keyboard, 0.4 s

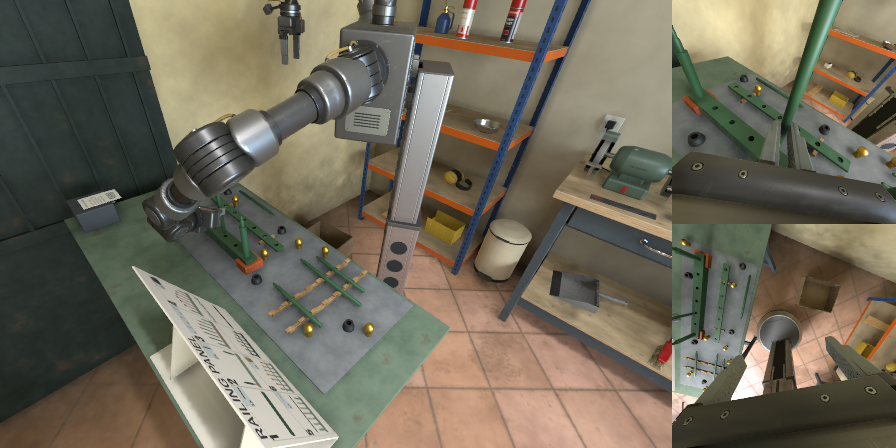R -143 203 1223, 0 100 0, 21 0 98, 110. L -322 559 792, 22 43 88, 97 1 -24, 11. Base. Camera 710, 3 60 80, 100 -6 0

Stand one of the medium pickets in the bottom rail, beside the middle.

L> f8 x11
